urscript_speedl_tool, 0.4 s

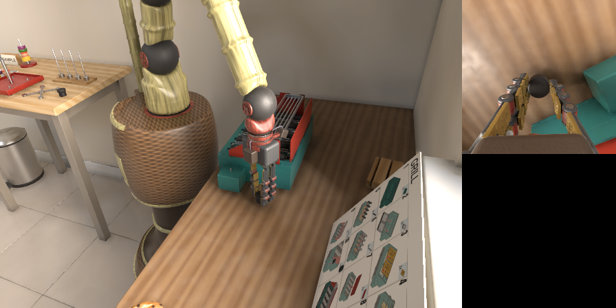R 48 633 747, 0 100 -1, -66 1 75, 34. Base. Camera 1458, -3 55 83, 100 6 0

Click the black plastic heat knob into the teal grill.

speedl(in_tool([0.003, 0.176, -0.137, 0.00, 0.00, -0.64]), a=5)
rq_move(209)
set_base([0.000, 0.000, 0.000])
